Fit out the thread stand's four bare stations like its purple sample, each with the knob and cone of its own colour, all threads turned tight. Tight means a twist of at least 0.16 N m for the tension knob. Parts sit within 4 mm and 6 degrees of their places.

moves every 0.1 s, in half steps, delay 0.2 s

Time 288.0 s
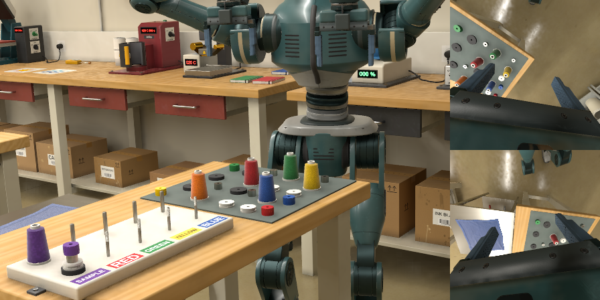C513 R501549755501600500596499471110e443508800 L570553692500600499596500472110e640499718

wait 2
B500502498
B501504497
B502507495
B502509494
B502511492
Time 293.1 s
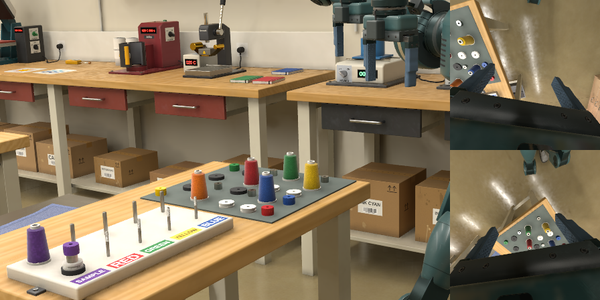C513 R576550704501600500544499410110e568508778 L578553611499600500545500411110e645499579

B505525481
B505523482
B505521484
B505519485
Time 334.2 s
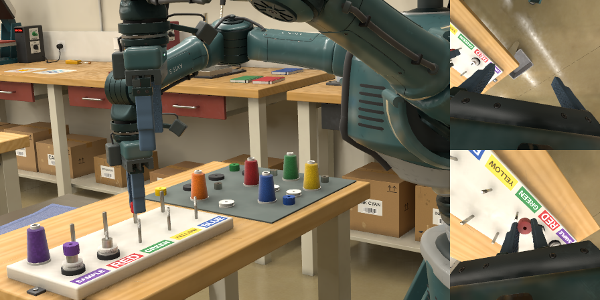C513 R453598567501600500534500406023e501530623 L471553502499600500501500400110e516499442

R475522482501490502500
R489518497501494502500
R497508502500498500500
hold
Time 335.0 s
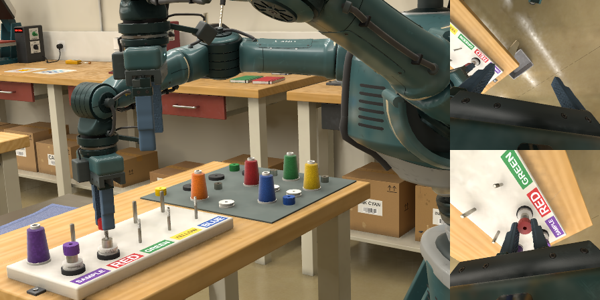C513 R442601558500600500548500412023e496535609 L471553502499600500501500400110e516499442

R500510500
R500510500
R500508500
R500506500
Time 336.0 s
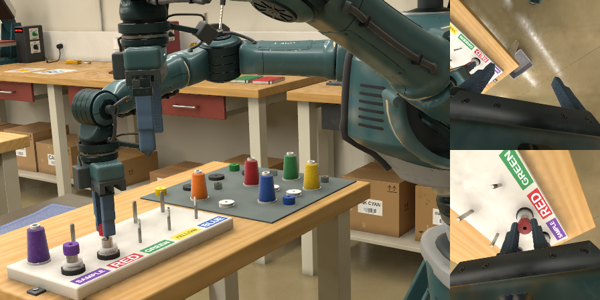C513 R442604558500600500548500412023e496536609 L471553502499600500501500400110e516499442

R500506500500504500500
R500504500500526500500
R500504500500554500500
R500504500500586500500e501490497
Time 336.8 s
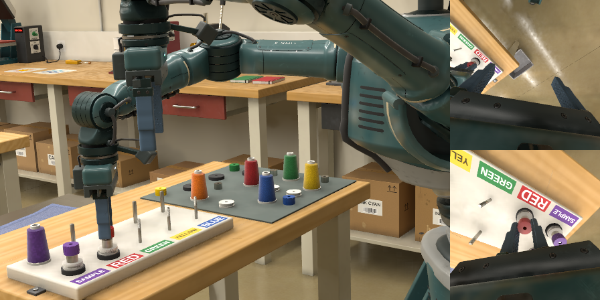C513 R442605558500600500494500400023e496535609 L471553502499600500501500400110e516500442

R501504502500622500500
R501504502500622500500
R501504502500622500500e501486497
R501506502500622500500
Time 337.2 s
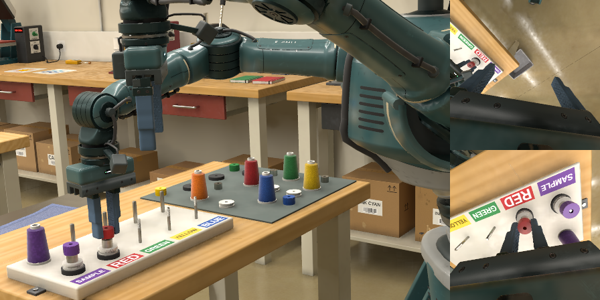C513 R442605559500600500420500440023e496534609 L471553502499600500501500400110e516500442

R501506502500622500500
R503506501500622500500
R503506501500622500500
R503506501500622500500
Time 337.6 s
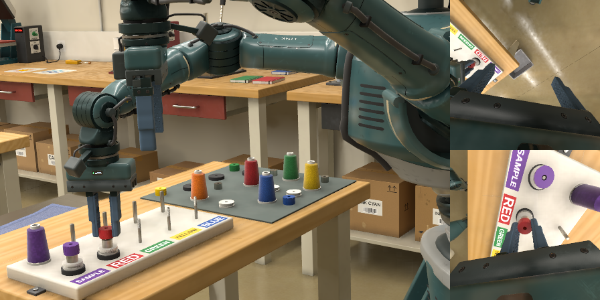C513 R443605559500600500402500522023e496532608 L471553502499600500501500400110e516499442

R503506501500620500500
R503506501500620500500e501484495
R500506500500622500500
R500506500502622499500
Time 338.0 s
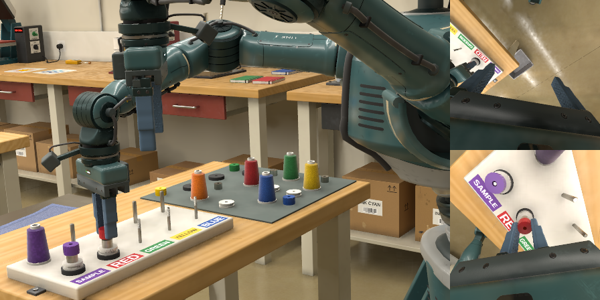C513 R443605558500600500453500589023e496531607 L471553502499600500501500400110e516499442

R501506502502622499500
R501506502500622500500
R501506502500620500500
R501506502502620499500
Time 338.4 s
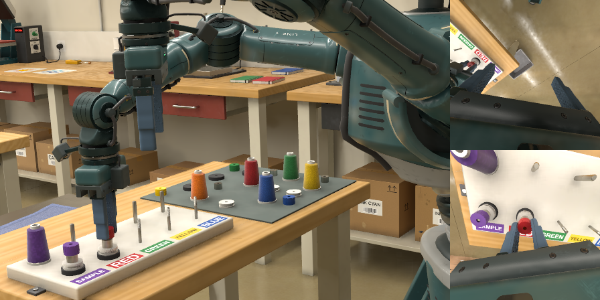C513 R443605558500600500538500593023e496528605 L471553502499600500501500400110e516499442

R501506502502622499500
R501508502500622500500e502482487
R501508502500618500500
R501508502501600497500
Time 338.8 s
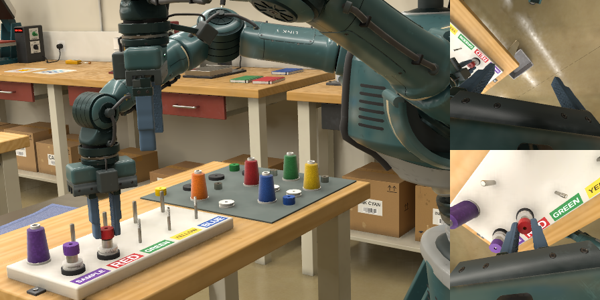C513 R443605558500600500595500532023e496525604 L471553502499600500501500400110e516499442

R501508502501576497500
R502508503500542500500
R502508503500516500500
hold
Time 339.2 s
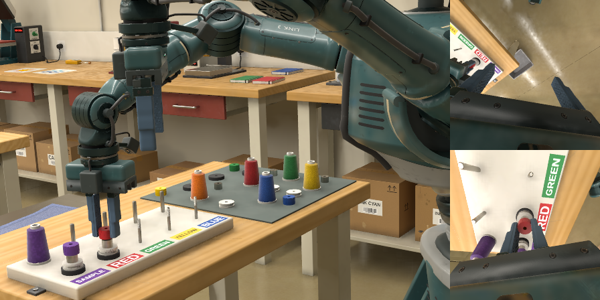C513 R442605558500600500593500462023e496522601 L471553502499600500501500400110e516499442

hold
R501506502501474497510
R500506500502444499509
R500506500500412500500
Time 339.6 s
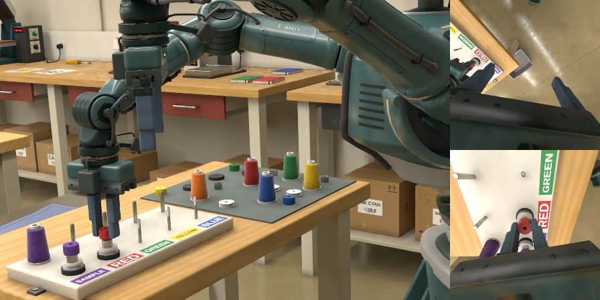C513 R442605558500600500589500455023e497522601 L471553502499600500501500400110e516499442

R501500497498392501500
R502498499500382500500
R501498497500380500500
R500500500500380500500
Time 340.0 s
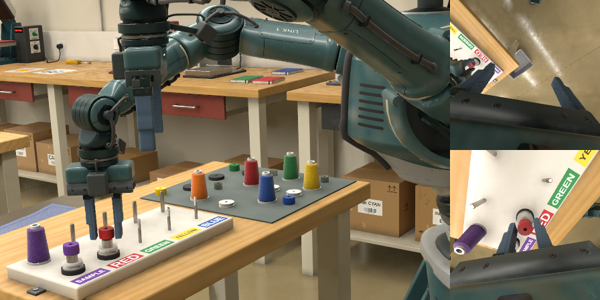C513 R442606558500600500600500510032e496525603 L471553502499600500501500400110e516499442

R500500500500380500500
R500500500500380500500
R502500499500380500500
R500500500499380498500e500508504
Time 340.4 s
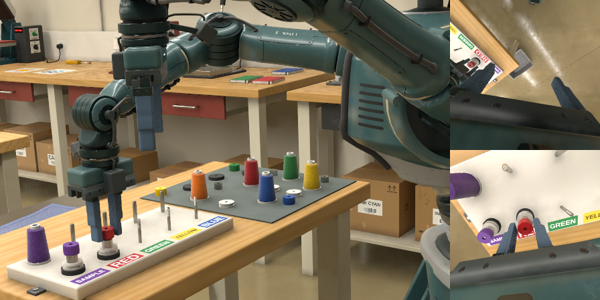C513 R443606558500600500558500582032e496528605 L471553502499600500501500400110e516499442

R500500500500380500500
R501500502500380500500
R501500502500382500500
R498500501499382498500
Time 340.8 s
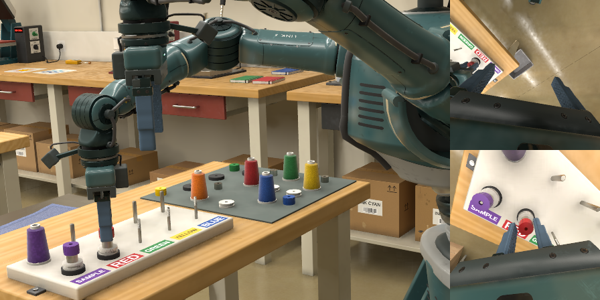C513 R443606558500600500476500597032e496530606 L471553502499600500501500400110e516499442

R500500500500380500500
R500500500498380501500
R500500500498380501500
R498500501500380500500e501502502
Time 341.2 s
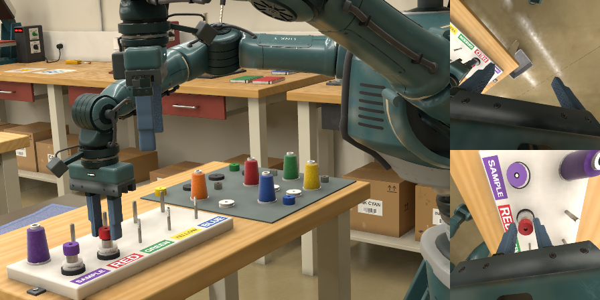C513 R443606558500600501411500546032e496532607 L471553502499600500501500400110e516499442

R498500501500380500500
R498500501500380500500
R498500501500380500500
R500500500500380500500
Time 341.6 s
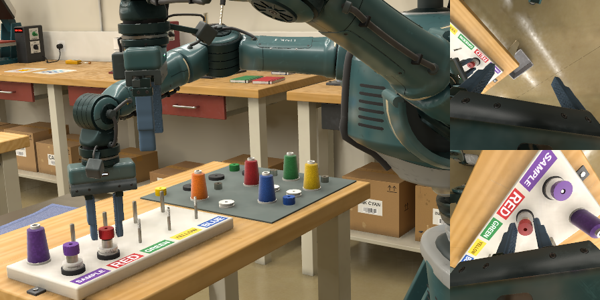C513 R443606558500600500407500463032e496534608 L471553502499600500501500400110e516499442

R499500498500380500500
R499500498500380500500
R499500498500384500500
R500500500500402500500
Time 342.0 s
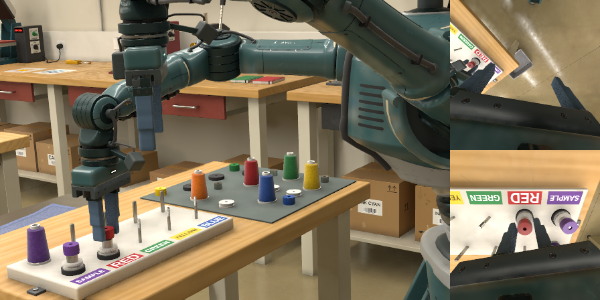C513 R443606558500600500468500405032e496536609 L471553502499600500501500400110e516499442

R500500500500430500468
R500500500500484500500
R500500500500538500500e501488497
R500500500500582500500
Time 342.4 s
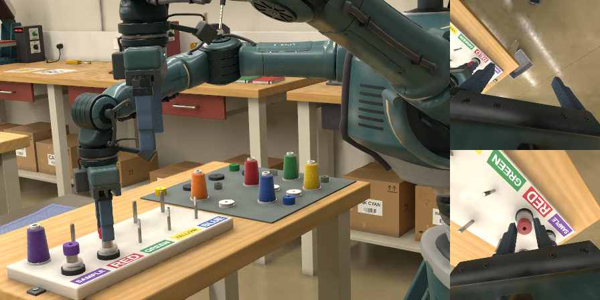C513 R442606558500600500535499406032e496537609 L471553502499600500501500400110e516499442

R502500499500606500500
R502500499500618500500
R502500499500620500500
R503500498500620500500
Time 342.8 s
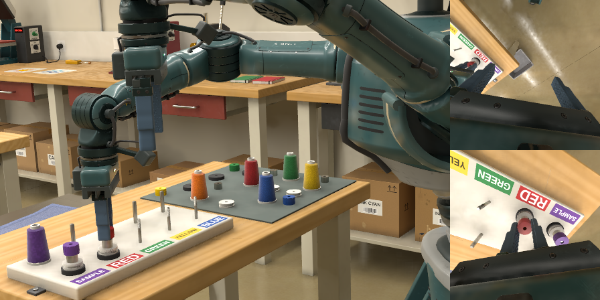C513 R442606558500600500489500401023e496536609 L471553502499600500501500400110e516500442

R503500498500620500500
R503500498500620500500
R502500496499620498500
R502500496499618498500e499488494
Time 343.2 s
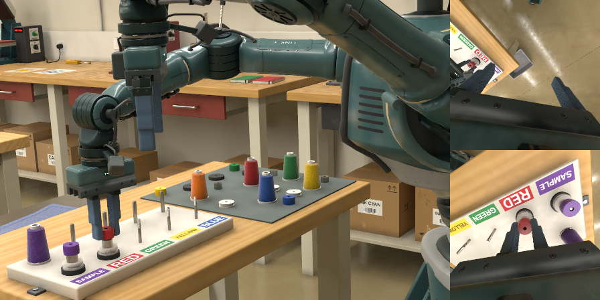C513 R442606559500600500417500444023e496534609 L471553502499600500501500400110e516500442

R502500496500618500500
R502500496500620500500
R501500495499620498500
R501500495499620498500
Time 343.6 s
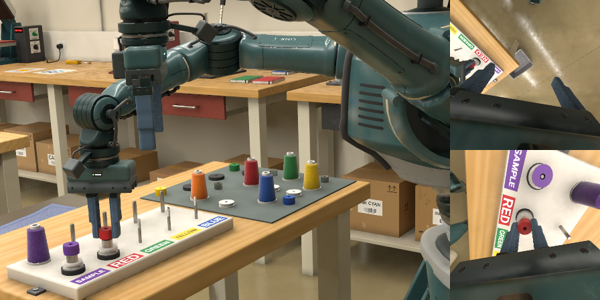C513 R443606559500600500403500525023e496532608 L471553502499600500501500400110e516499442

R501500495500620500500
R501500495500620500500e498488489
R500500496500620500500
R500500496500620500500
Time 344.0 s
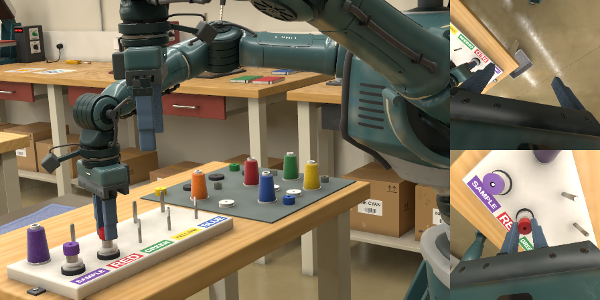C513 R443606559500600500456500590023e496531607 L471553502499600500501500400110e516499442

R500500496500620500500
R498500497500620500500e501482486
R498500497500620500500
R498500497500620500500
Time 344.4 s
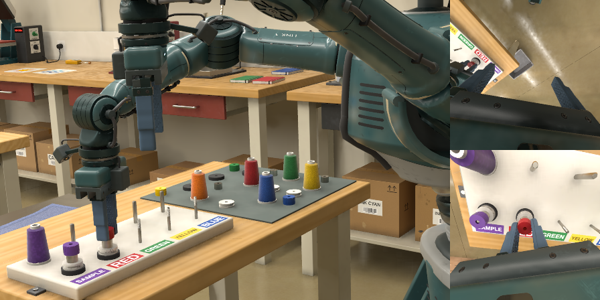C513 R443606558500600500539500592023e496529606 L471553502499600500501500400110e516499442

R499500498500620500500
R497502499500620500500
R498502501500616500500
R498502501500598500500
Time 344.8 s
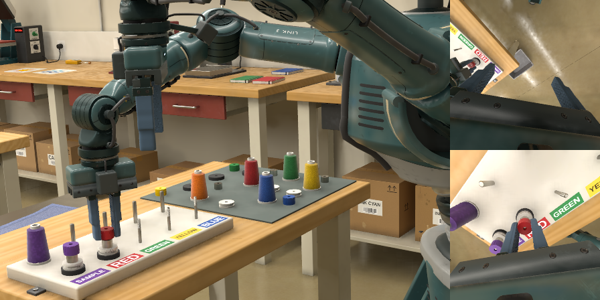C513 R443606558500600500595500530023e496525603 L471553502499600500501500400110e516499442

R500502500502574499500
R500502500502542499500
hold
hold
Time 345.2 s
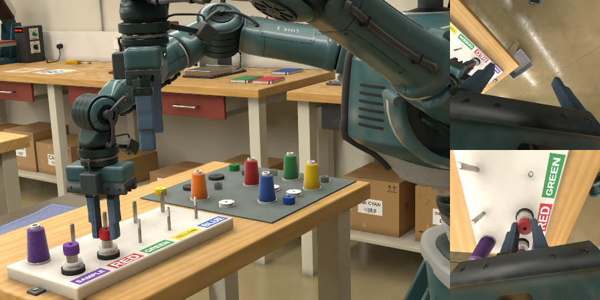C513 R442606558500600500592500462023e496523602 L471553502499600500501500400110e516499442

hold
R500500500500474500510
R500500500500444500509
R500500500500414500500
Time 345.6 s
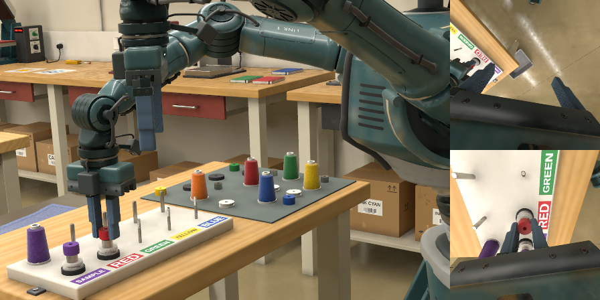C513 R442606558500600500590500455023e496523601 L471553502499600500501500400110e516499442

R500500500500392500500
R500500500500382500500
R501500497500380500500
R502500499500380500500
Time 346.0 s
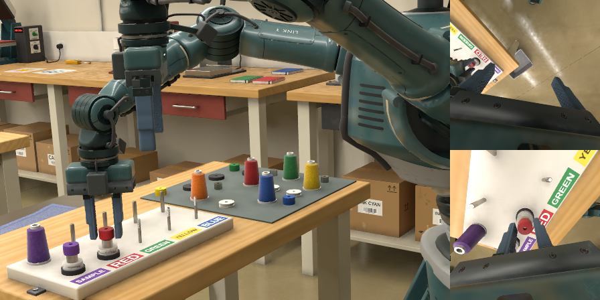C513 R442606558500600500600500510032e496525603 L471553502499600500501500400110e516499442

R500498500500380500500e500506504
R501500502500380500500
R500500500500380500500
R502500499500380500500
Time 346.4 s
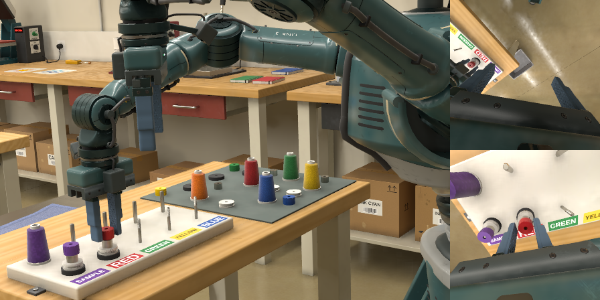C513 R443606558500600500558500582032e496528605 L471553502499600500501500400110e516499442

R500500500500382500500
R501500502500380500500
R499500503500380500500
R500500500499380498500
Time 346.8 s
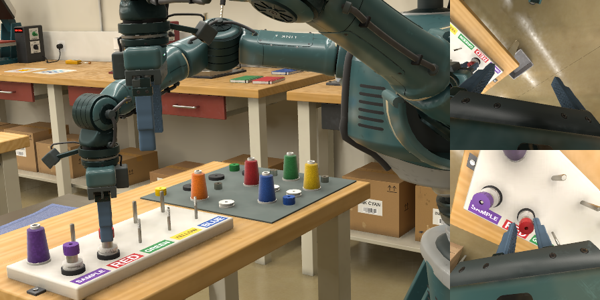C513 R443606558500600500476500597032e496530606 L471553502499600500501500400110e516499442

R500500500499382498500e501502502
R500500500498380501500
R500498500498380501500
R498500501500380500500
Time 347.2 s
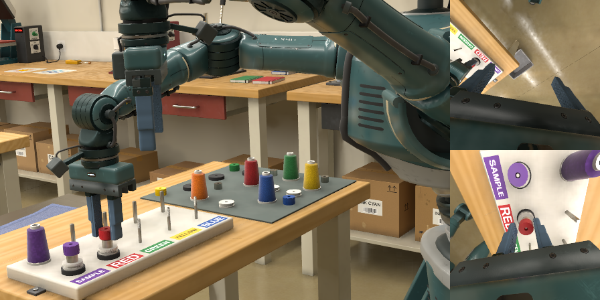C513 R443606558501600500411500546032e496532607 L471553502499600500501500400110e516499442

R498500501500380500500
R498500501500380500500
R498500501500380500500
R497500499500382500500
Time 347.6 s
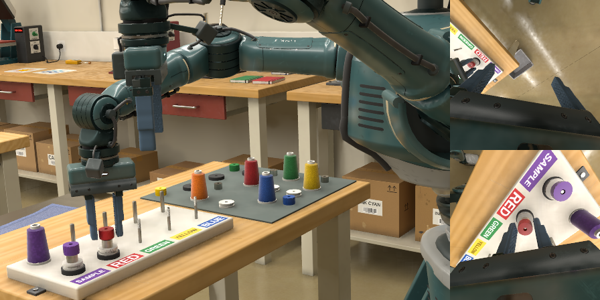C513 R443606558500600500407500462032e496534608 L471553502499600500501500400110e516499442

R498500501500382500500
R500500500500380500500
R500500500500382500500e499500498
R499500498500400500500
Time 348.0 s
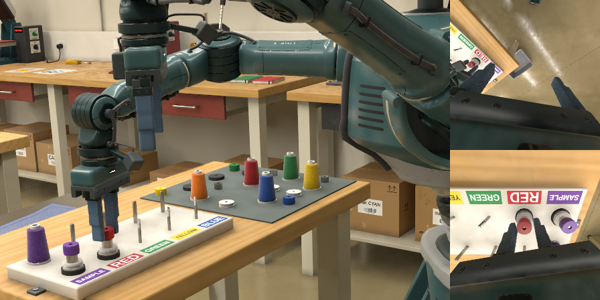C513 R442606558500600500467500406032e496536609 L471553502499600500501500400110e516499442

R499500498500430500468
R502502499500486500500
R500500500500538500500
R500500500500582500500
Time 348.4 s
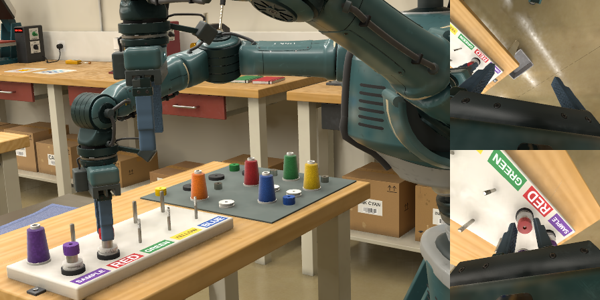C513 R442606558500600500536500407031e496537609 L471553502499600500501500400110e516499442

R502500499500608500500
R502500499500618500500
R502500499500620500500
R503500498500620500500e502486499
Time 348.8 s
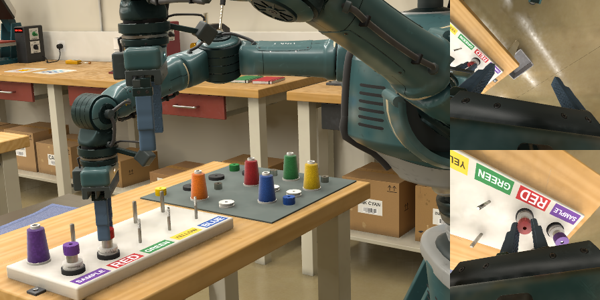C513 R442606559500600500489500401023e496536609 L471553502499600500501500400110e516499442

R503500498500620500500
R502500496500620500500
R502500496500620500500
R504500495500618500500
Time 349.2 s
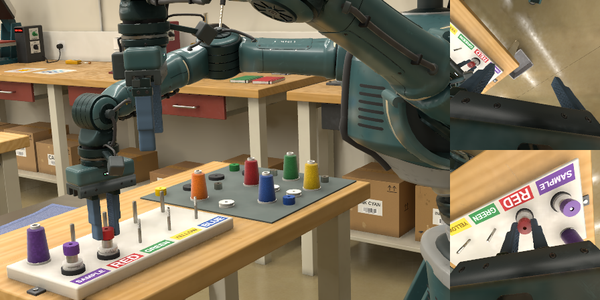C513 R442606559500600500417500444023e496534608 L471553502499600500501500400110e516499442

R503500493500618500500
R501500495500620500500
R501500495500620500500e499486491
R500500493500620500500
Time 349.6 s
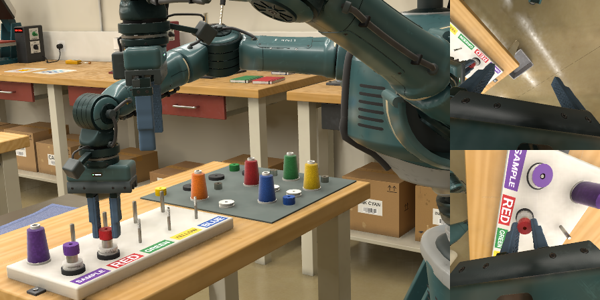C513 R443606559500600500403500525023e496533608 L471553502499600500501500400110e516499442

R500500493500620500500
R499500494500620500500
R499500494500620500500
R499500494500620500500e499486487
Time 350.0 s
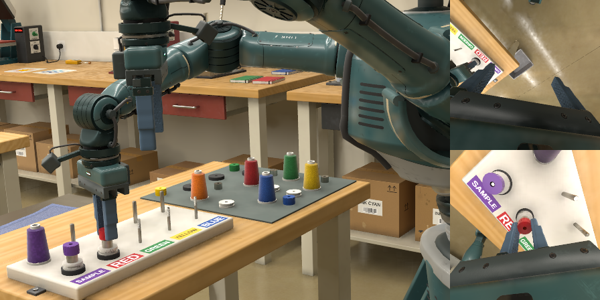C513 R443606559500600500456500590023e496531607 L471553502499600500501500400110e516499442

R497500495500620500500
R497500495500620500500
R498500497500620500500
R496500498500620500500
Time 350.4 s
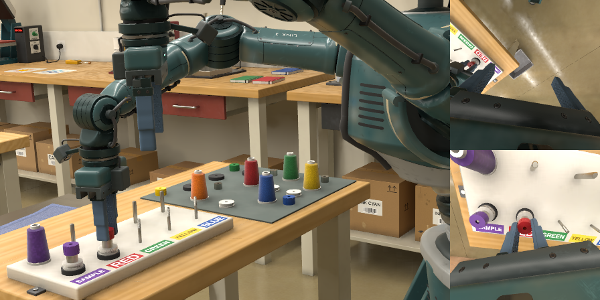C513 R443606558500600500539500592023e496528605 L471553502499600500501500400110e516499442

R496500498500620500500
R497500499500620500500e500484484
R497500499500616500500
R498500501502598499500
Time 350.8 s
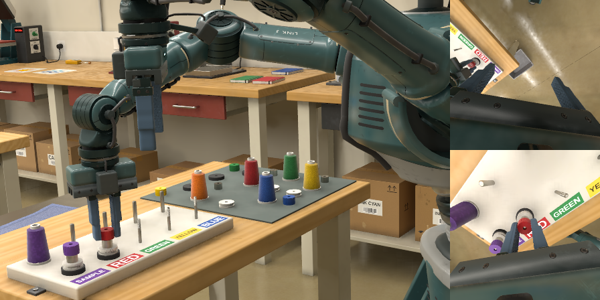C513 R443606558500600500595500531023e496526604 L471553502499600500501500400110e516499442

R498500501502574499500
R498500501500542500500
hold
hold
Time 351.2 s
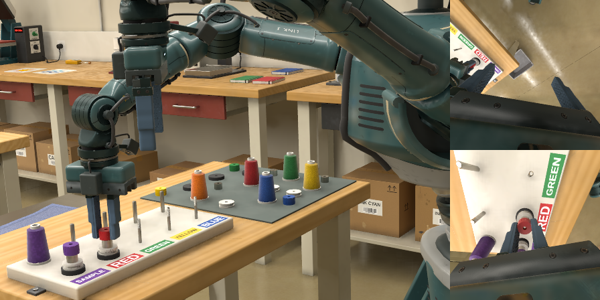C513 R442606558500600500593500462023e496523602 L471553502499600500501500400110e516499442

R500500500500500500500
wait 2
R500500500500474500510
R500500500500444500509
R500500500500414500500
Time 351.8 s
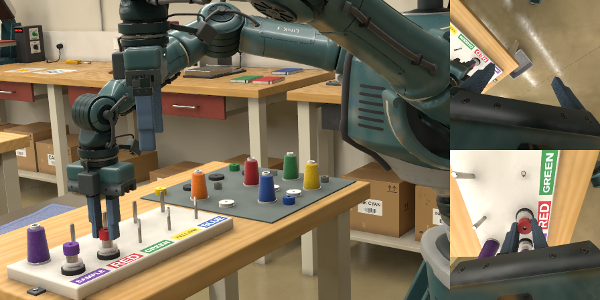C513 R442606558500600500590500456023e496523601 L471553502499600500501500400110e516499442

R502500499500394500500
R502500499500382500500
R502500499500380500500
R500500500500380500500
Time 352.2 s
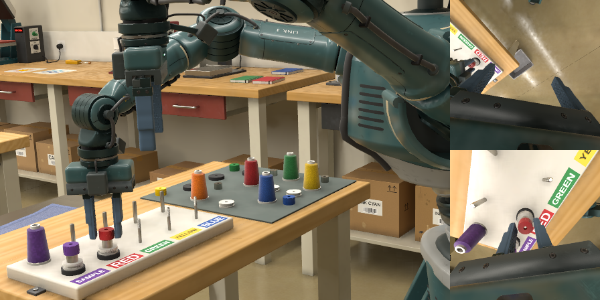C513 R442606558500600500600500510032e496525603 L471553502499600500501500400110e516499442

R500500500500380500500
R500500500500380500500e498510504
R502500499500380500500
R500500500500380500500
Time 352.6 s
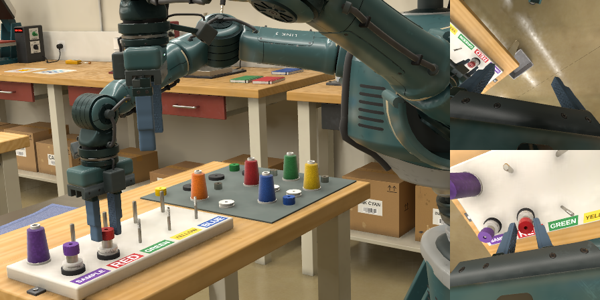C513 R442606558500600500558500582032e496528605 L471553502499600500501500400110e516499442

R501500502500382500500
R501500502500382500500
R500500500500380500500
R500500500500380500500
